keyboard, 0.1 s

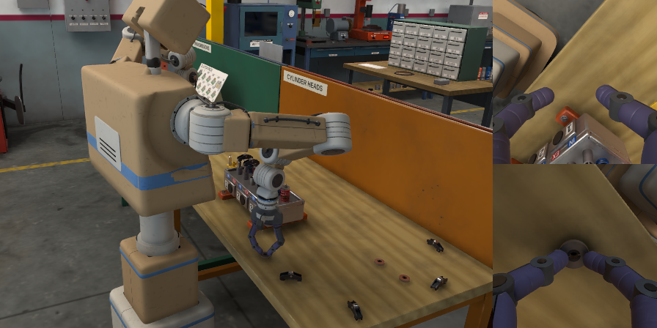R 74 728 1153, 0 100 0, -94 0 34, 12, tips 0 -14 145, 0 15 145. L -207 549 1628, 0 100 0, 34 0 94, 37, tips 0 27 146, 0 -26 146. Base. Camera 750, 1 37 93, 100 -3 0

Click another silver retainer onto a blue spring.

R> d2 r8 w3 x12 index 0 -1 0
